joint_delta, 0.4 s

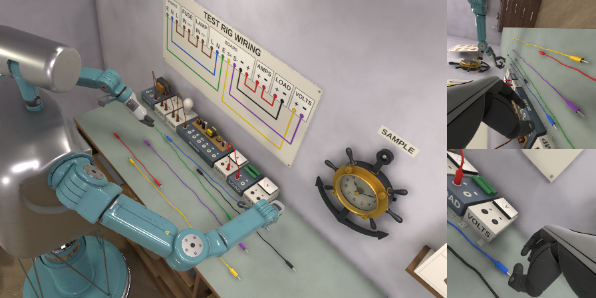R joints 54 59 -50 65 76 -42 -7, 593 -495 51, 6 1 -100, 100 7 6, 9, tips 17 30 106, 18 65 108, 6 43 74. L joints 53 46 -57 124 53 -57 -34, 474 101 135, 56 0 -83, -1 100 0, 16, tips 15 -25 124, 16 -69 125, 6 -43 74. Torso joints 297. Base. Camera -82 -793 1136, 52 44 -73, 74 -65 13

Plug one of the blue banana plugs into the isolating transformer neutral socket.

R483471472448520562470501t500500500i499500500m500500500 L500500500500500500500501t500500500i500500500m500500500 B500500500
